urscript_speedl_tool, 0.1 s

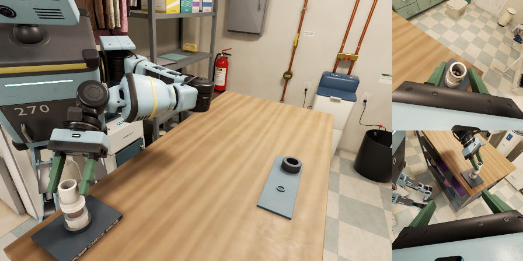R -561 217 364, 72 64 27, 56 -31 -76, 110. L -247 351 360, -5 64 -77, -100 1 6, 54. Base. Camera 1328, 2 49 87, 100 -5 0

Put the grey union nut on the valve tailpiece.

speedl(in_tool([0.000, 0.000, 0.000, 0.00, 0.00, 0.00]), a=5) # right
rq_move(0) # right
speedl(in_tool([0.075, -0.060, -0.105, 0.07, 0.00, -0.06]), a=5) # left
rq_move(129) # left
set_base([0.000, 0.000, 0.00])
